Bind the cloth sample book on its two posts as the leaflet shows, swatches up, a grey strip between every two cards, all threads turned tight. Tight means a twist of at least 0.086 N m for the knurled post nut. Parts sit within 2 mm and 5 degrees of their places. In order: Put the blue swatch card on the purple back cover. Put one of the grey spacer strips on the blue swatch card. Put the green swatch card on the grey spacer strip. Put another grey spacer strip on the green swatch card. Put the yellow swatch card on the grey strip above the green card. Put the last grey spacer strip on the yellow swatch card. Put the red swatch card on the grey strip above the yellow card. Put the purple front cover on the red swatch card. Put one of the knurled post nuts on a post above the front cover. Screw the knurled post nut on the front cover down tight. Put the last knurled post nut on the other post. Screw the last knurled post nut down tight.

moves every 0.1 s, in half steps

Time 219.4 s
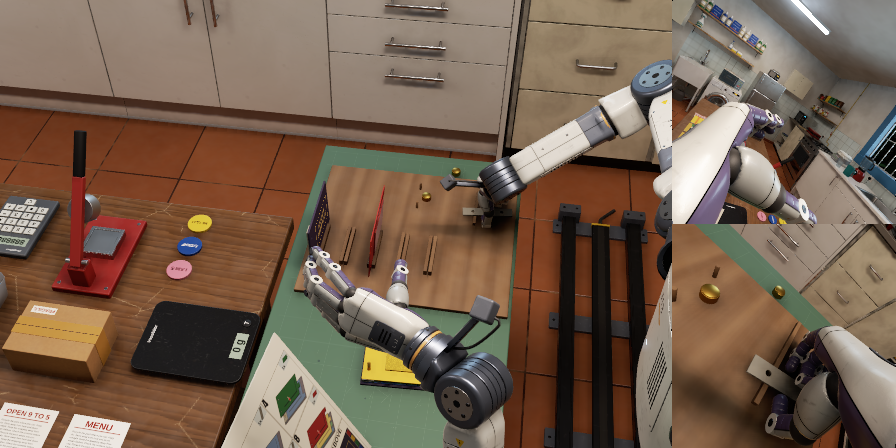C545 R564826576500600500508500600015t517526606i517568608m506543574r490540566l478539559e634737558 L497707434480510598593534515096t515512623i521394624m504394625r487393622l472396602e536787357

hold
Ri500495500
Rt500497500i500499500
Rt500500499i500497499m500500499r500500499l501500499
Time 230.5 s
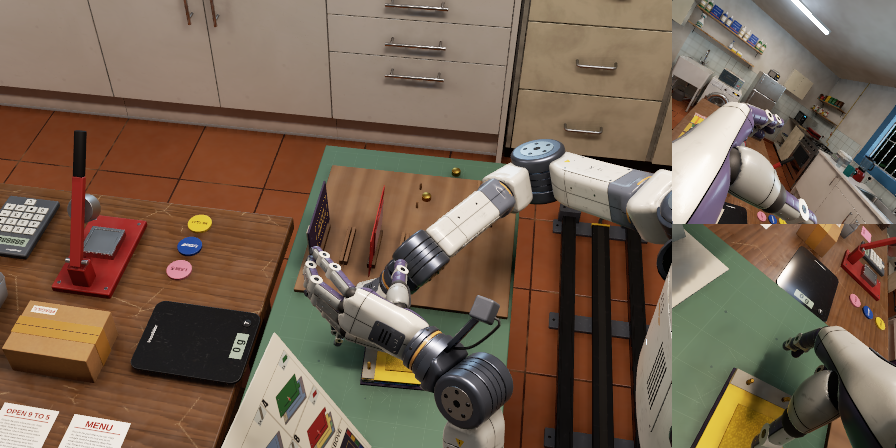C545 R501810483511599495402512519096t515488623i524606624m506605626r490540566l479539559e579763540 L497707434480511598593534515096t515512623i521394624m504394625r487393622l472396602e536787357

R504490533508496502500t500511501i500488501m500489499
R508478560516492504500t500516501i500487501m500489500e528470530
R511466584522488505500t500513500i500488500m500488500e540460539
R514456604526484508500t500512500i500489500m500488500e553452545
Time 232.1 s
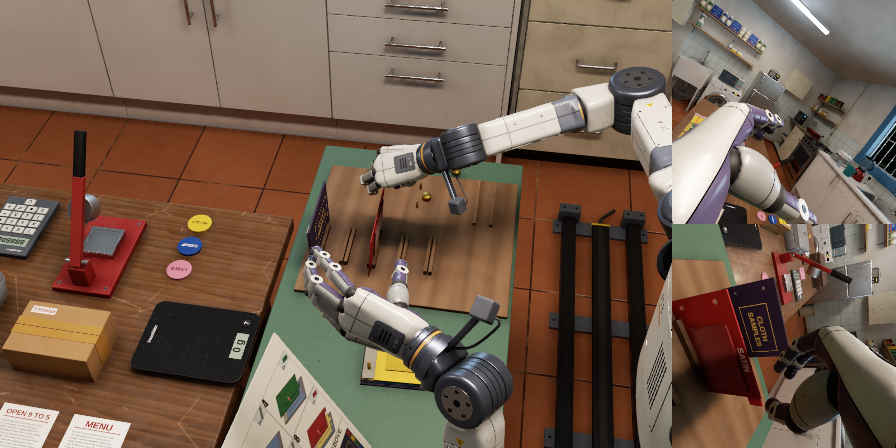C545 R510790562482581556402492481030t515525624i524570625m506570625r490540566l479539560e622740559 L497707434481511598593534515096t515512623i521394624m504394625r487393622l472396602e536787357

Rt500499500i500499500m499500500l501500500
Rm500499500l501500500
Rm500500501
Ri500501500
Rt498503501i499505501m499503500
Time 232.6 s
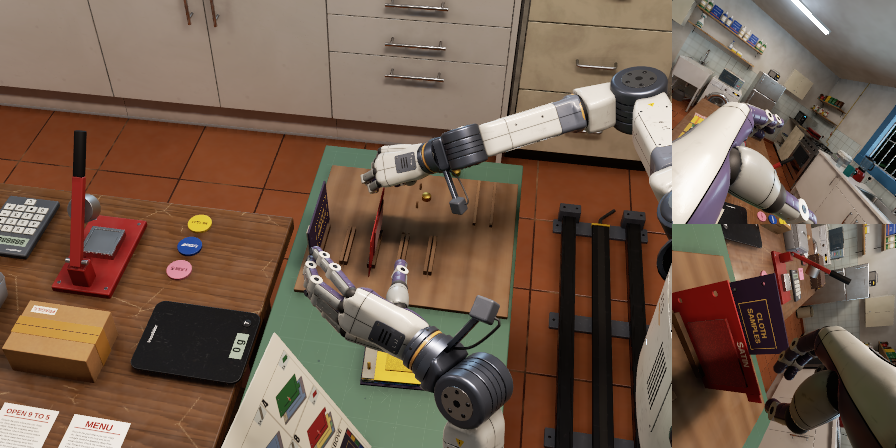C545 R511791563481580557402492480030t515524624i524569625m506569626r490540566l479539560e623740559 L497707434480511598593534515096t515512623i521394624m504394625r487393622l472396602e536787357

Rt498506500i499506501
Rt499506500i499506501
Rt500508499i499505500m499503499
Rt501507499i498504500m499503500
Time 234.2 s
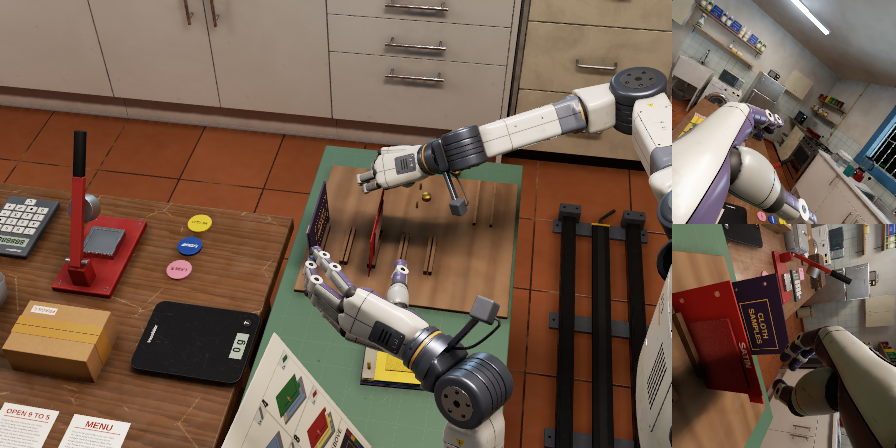C545 R510792563481580557402491480023t517547622i521587625m504584625r490540566l479539560e622740559 L497707434480510598593534515096t515512623i521394624m504394625r487393622l472396602e536787357

R500534500
R502540499
R502538499
R500532500
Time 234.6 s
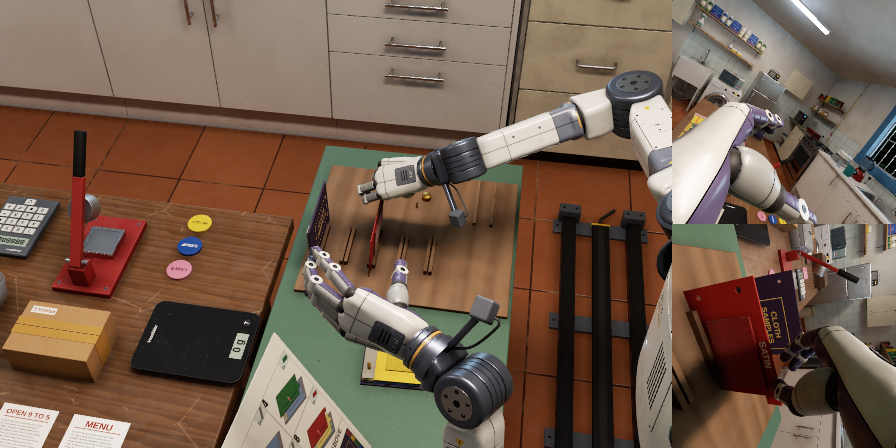C545 R511799563481580557402492480024t517547622i521588625m504584625r490540566l479539560e622742558 L497707434480511598593534515096t515512623i521394624m504394625r487393622l472396602e536787357

R500524500
R500514500
R500510500
hold
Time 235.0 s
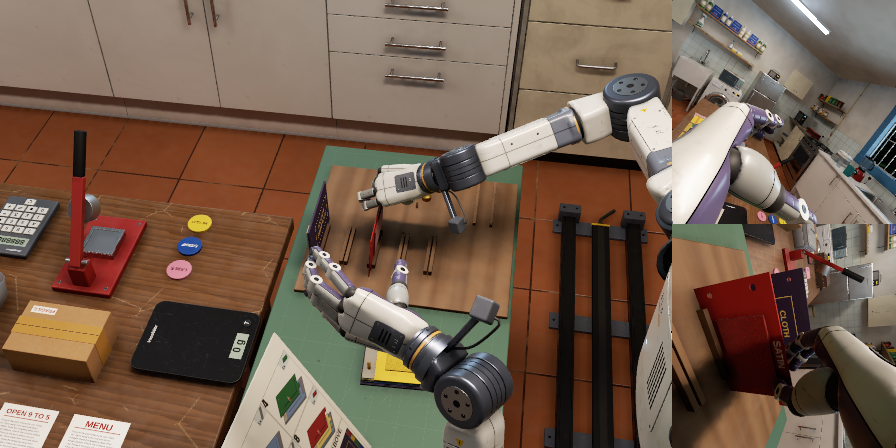C545 R511803563481580557402492480024t517547622i521588625m504584625r490540566l479539560e621743558 L497707434480511598593534515096t515512623i521394624m504394625r487393622l472396602e536787357

hold
hold
Rt503514492i500489500m499492500
Ri502494502m498494502
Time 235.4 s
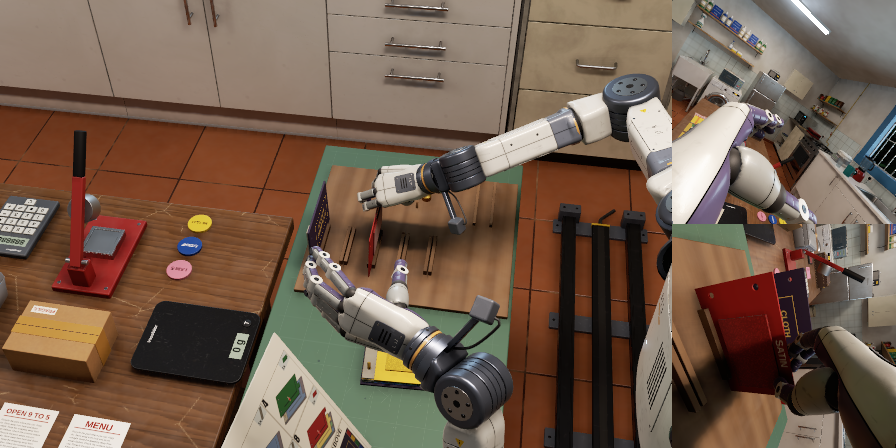C545 R511803563481580557402492480013t518553618i521583625m504580626r490540566l479539560e621743558 L497707434480510598593534515096t515512623i521394624m504394625r487393622l472396602e536787357

Ri502487499m499489498
Ri501488499m500488497
Ri500488498m501488496
Rt500501500i500490499m501490498
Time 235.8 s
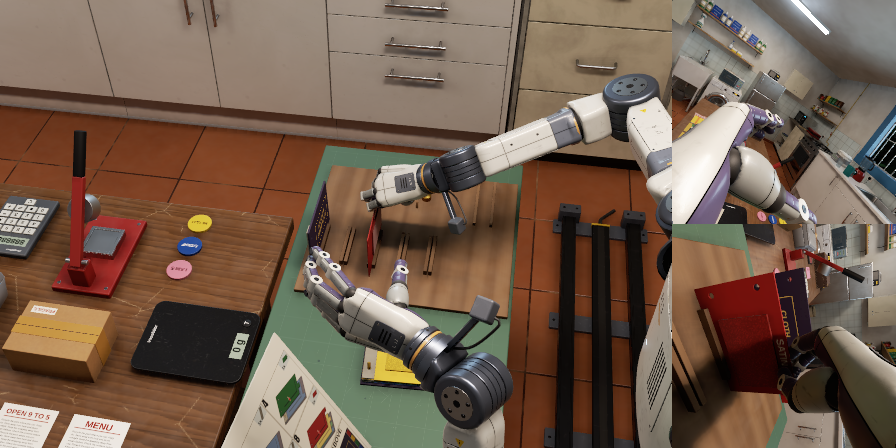C545 R511803563481580557402491480000t520560614i523572625m503568623r490540566l479539560e621743558 L497707434480510598593534515096t515512623i521394624m504394625r487393622l472396602e536787357

Rt500503499i500489498m501491498
Rt500505498i500488497m501491497
Rt500507496i499488497m501490496
Rt500510494
Rt500512493
Rt499513492
hold
R501500502
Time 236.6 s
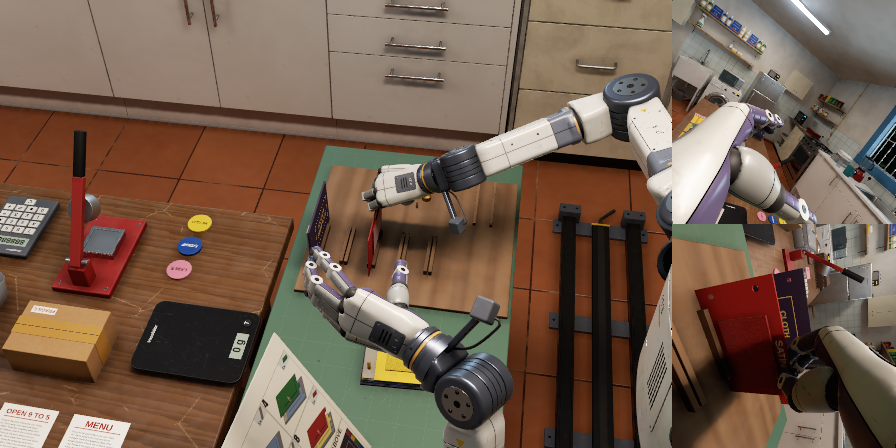C545 R511803563481580557402491480000t520559615i523570625m504566624r490540566l479539560e621743558 L497707434480510598593534515096t515512623i521394624m504394625r487393622l472396602e536787357

R501496502
R498484501
R497468499
R499456491495504499500
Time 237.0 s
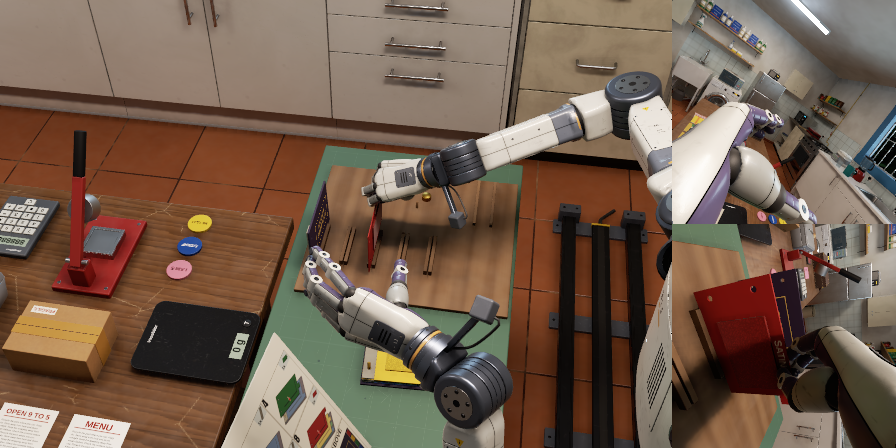C545 R511799563482580557402492480000t520559615i523571625m504565623r490540566l479539560e621742558 L497707434480511598593534515096t515512623i521394624m504394625r487393622l472396602e536787357

R500454481486510497500e497484502
R500460469477518493500
R502472457466526490500
R503484447459530487500
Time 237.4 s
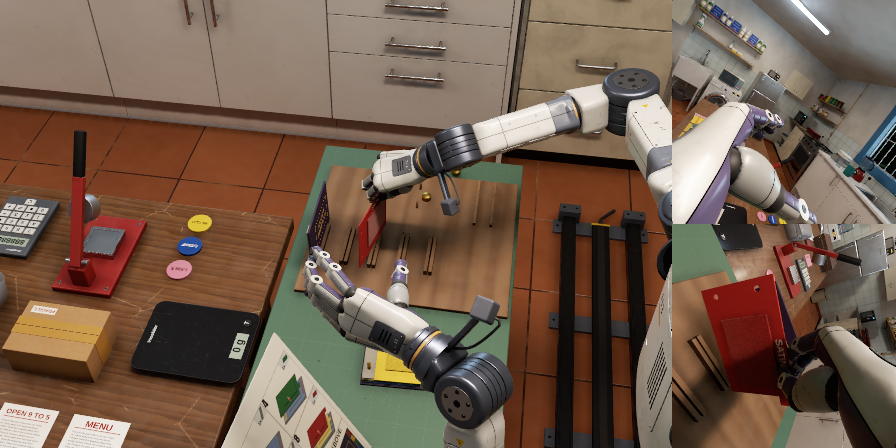C545 R511792557491589545400494493000t520560615i523571625m504565623r490540566l479539560e619740558 L497707434480510598593534515096t515512623i521394624m504394625r487393622l472396602e536787357

R505492443457534486500
R507496438457536484500
R506500436456536482500
R505502434457534479500
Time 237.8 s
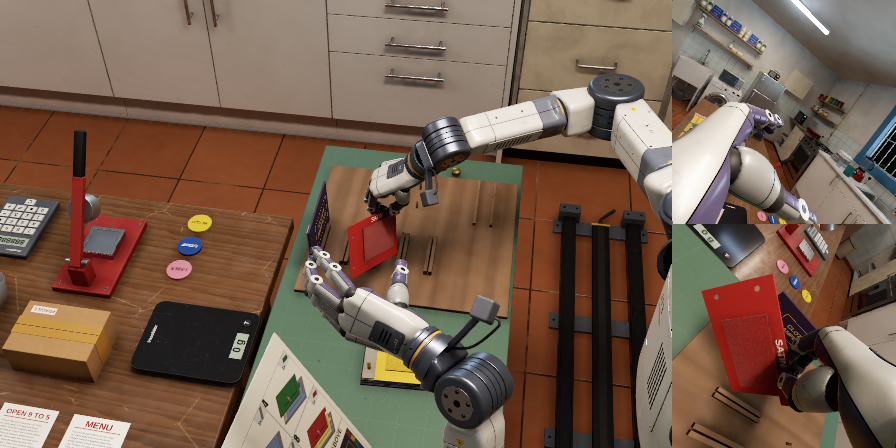C545 R513791543509598516402506518000t520560615i523571625m504565623r490540566l479539560e612742558 L497707434480510598593534515096t515512623i521394624m504394625r487393622l472396602e536787357

R506508433456534477500
R508510432458534476500
R509510429458532474500e462508490
R509512429460532473500e461508489
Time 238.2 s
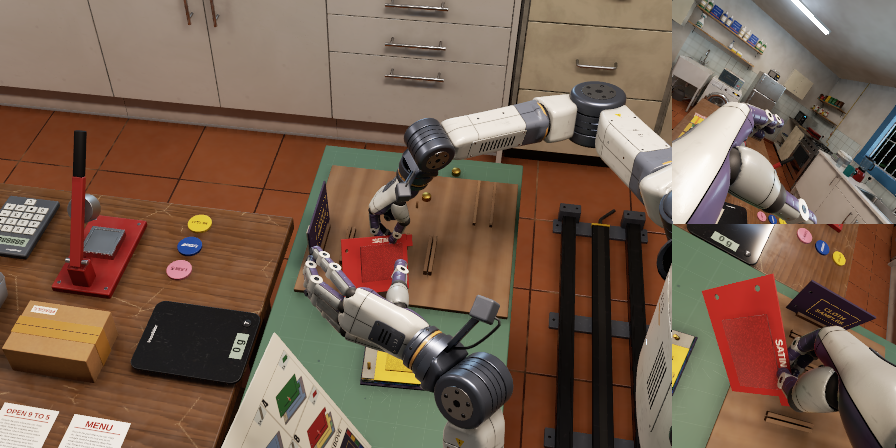C545 R516793525528593477413534536000t520560615i523571625m504565623r490540566l479539560e604744556 L497707434480511598593534515096t515512623i521394624m504394625r487393622l472396602e536787357

R509516427461530470500
R509520427462530467500
R510520424460528465500
R510520424460528465500
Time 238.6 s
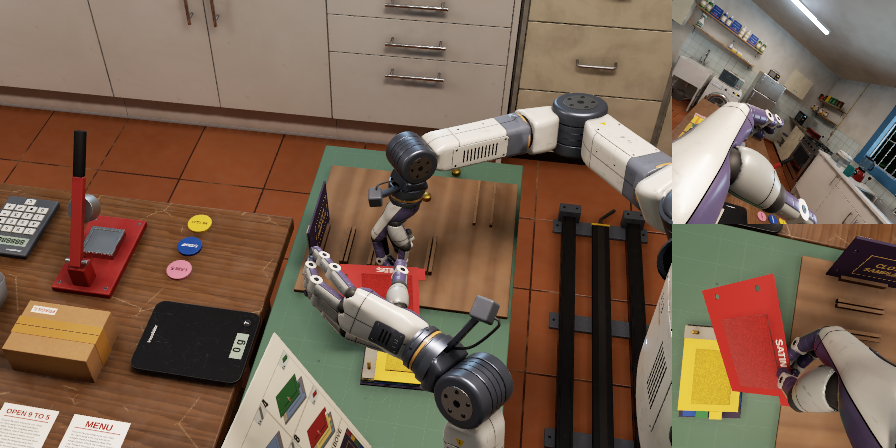C545 R519796509539575447433563539000t520560615i523571625m504565623r490540566l479539560e596748553 L497707434480511598593534515096t515512623i521394624m504394625r487393622l472396602e536787357

R510524424462526464500
R510526424463524462500
R509528422464520459500
R508526428466518460500
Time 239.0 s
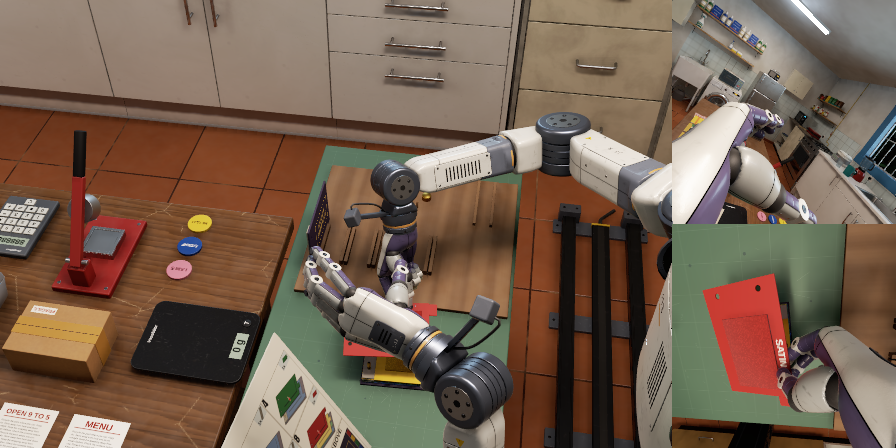C545 R521801492546545424460587528000t520560615i523571625m504565623r490540566l479539560e589755548 L497707434480511598593534515096t515512623i521394624m504394625r487393622l472396602e536786357

R506526433467516461500e471532475
R506522448474512469500
R504516465482506478500
R505508481490504487500
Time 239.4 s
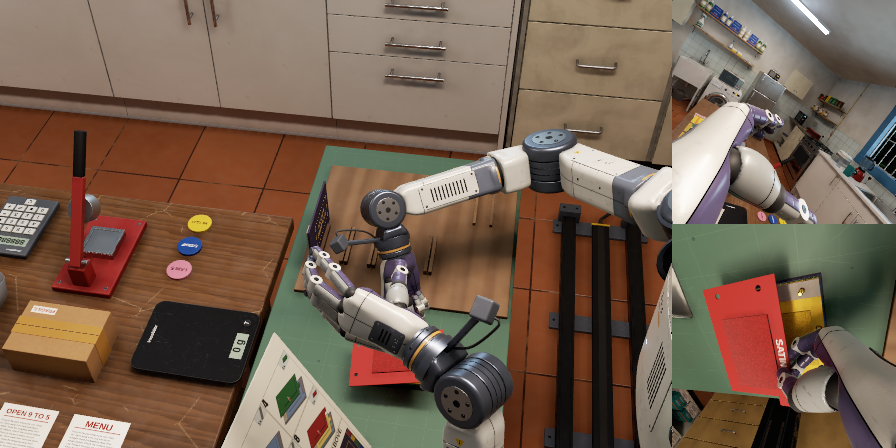C545 R522804482547522414481597515000t520560615i523571625m504565623r490540566l479539560e585761544 L497707434480511598593534515096t515512623i521394624m504394625r487393622l472396602e536787357

hold
R501500497
hold
hold
R503502505499500503500
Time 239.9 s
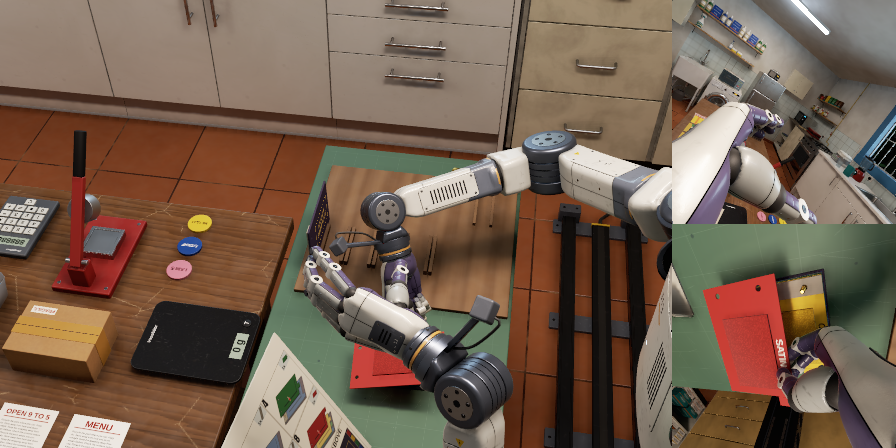C545 R522804481546521414482597514000t520560615i523571625m504565623r490540566l479539560e584762543 L497707434480510598593534515096t515512623i521394624m504394625r487393622l472396602e536787357

R506504510
R512506521498500504500
R519508528495500508500
R523512535495502508500
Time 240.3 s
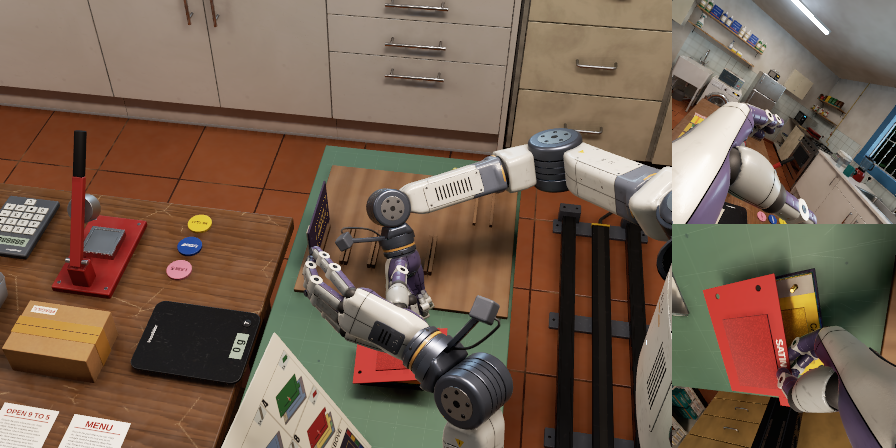C545 R524805485546521414479597512000t520560615i523571625m504565623r490540566l479539560e588762546 L497707434481510598593534515096t515512623i521394624m504394625r487393622l472396602e536787357

R523514535495502508500
R519512528495502508500
R515512521
R508512514498500504500
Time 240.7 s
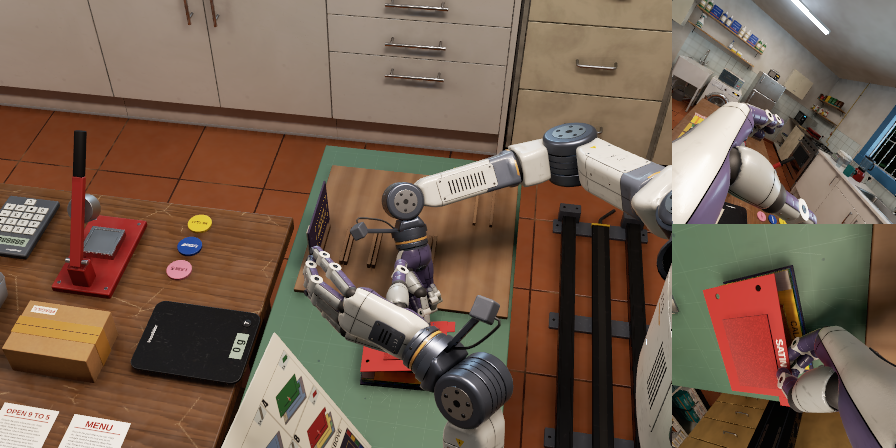C545 R528807491543521412474596510000t520560615i523571625m504565623r490540566l479539560e595761548 L497707434481511598593534515096t515512623i521394624m504394625r487393622l472396602e536787357

R503514505
R500514500
R500514500
R500516500
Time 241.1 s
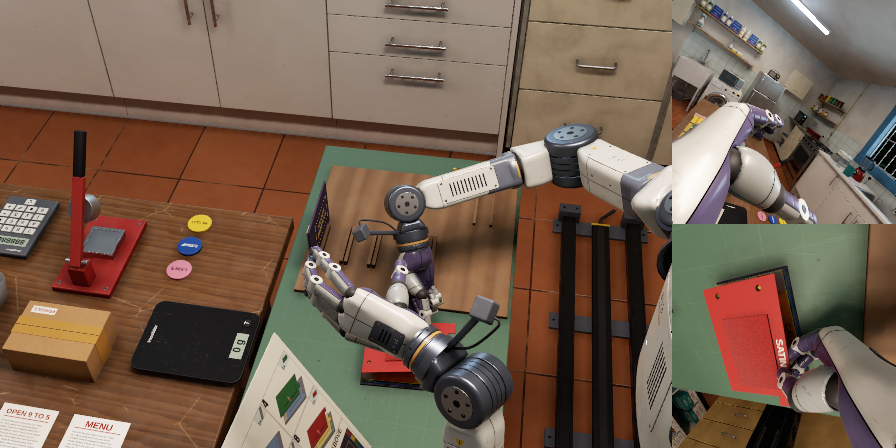C545 R529810491543521412473596509000t520560615i523571625m504565623r490540566l479539560e596762548 L497707434480511598593534515096t515512623i521394624m504394625r487393622l472396602e536787357

R500518500
R499514498
R498510501
hold
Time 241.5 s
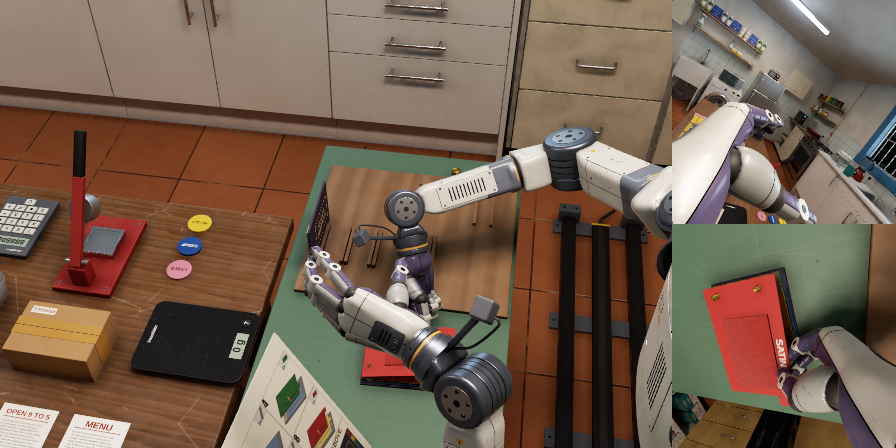C545 R529813491543520412474596509000t520560615i523571625m504565623r490540566l479539560e595763548 L497707434480511598593534515096t515512623i521394624m504394625r487393622l472396602e536787357

R500502500
hold
hold
hold
Rt500501499i500494499m500496498
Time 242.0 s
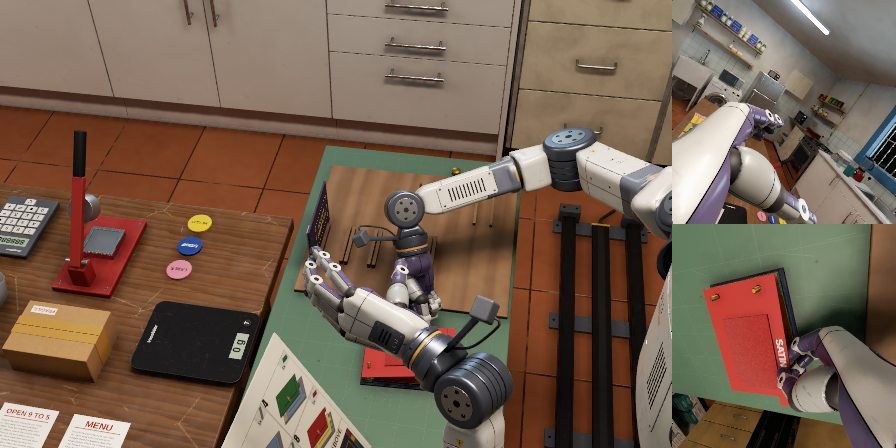C545 R529813491543521412473596509000t520560615i523571625m504565623r490540566l479539560e595764548 L497707434480510598593534515096t515512623i521394624m504394625r487393622l472396602e536787357

Rt499500500i500499500m500499500
R501500502t500498500i500502500m500502500
R502500503t500496500i500504500m500505500
R504500507t498482505i500506500m500507501
